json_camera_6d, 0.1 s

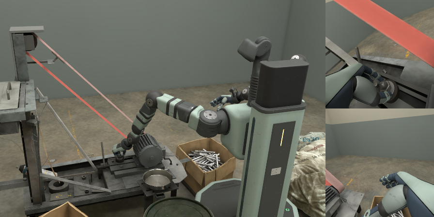R 297 -11 2006, -76 64 9, -22 -39 90, 81, tips 13 -10 103, 18 89 104, 3 90 105, -11 90 102. L -247 270 2026, 1 74 67, 99 10 -12, 15, tips 13 -21 105, 14 -59 105, 6 -38 53, -9 -35 47. Camera 1130, 3 -92 -40
{"right": {"position": [0.297, -0.011, 2.006], "rotation": [-0.611, -0.661, -0.435, -0.220, -0.386, 0.896], "gripper": 0.081, "thumb": [0.013, -0.010, 0.103], "index": [0.018, 0.089, 0.104], "middle": [0.003, 0.090, 0.105], "ring": [-0.011, 0.090, 0.102]}, "left": {"position": [-0.247, 0.270, 2.026], "rotation": [0.156, -0.662, 0.733, 0.988, 0.095, -0.124], "gripper": 0.015, "thumb": [0.013, -0.021, 0.105], "index": [0.014, -0.059, 0.105], "middle": [0.006, -0.038, 0.053], "ring": [-0.009, -0.035, 0.047]}}

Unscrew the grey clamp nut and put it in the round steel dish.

{"right": {"position": [0.297, -0.011, 2.006], "rotation": [-0.611, -0.661, -0.435, -0.220, -0.386, 0.896], "gripper": 0.081, "thumb": [0.013, -0.010, 0.103], "index": [0.018, 0.089, 0.104], "middle": [0.003, 0.090, 0.105], "ring": [-0.011, 0.090, 0.102]}, "left": {"position": [-0.248, 0.270, 2.026], "rotation": [0.503, -0.624, 0.598, 0.850, 0.235, -0.471], "gripper": 0.020, "thumb": [0.013, -0.017, 0.104], "index": [0.014, -0.060, 0.105], "middle": [0.006, -0.038, 0.052], "ring": [-0.009, -0.034, 0.047]}}
